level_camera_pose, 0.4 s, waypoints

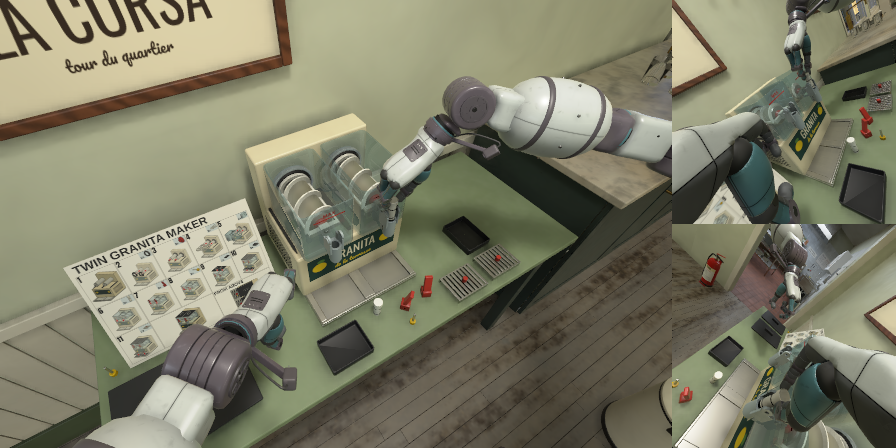R 121 550 553, -14 97 18, -87 -3 -49, 7, tips 22 39 153, 24 78 155, 9 56 78. L -116 615 302, 6 97 24, -18 25 -95, 28, tips 24 -24 133, 25 -92 135, 8 -54 92. Base. Camera 869, -2 75 66, 100 2 0
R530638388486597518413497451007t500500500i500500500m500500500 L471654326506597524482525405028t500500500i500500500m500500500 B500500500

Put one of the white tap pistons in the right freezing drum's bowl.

R530640388487598517413497451000t503517495i503483495m500499501 L471654326505597524482525405029i500499500
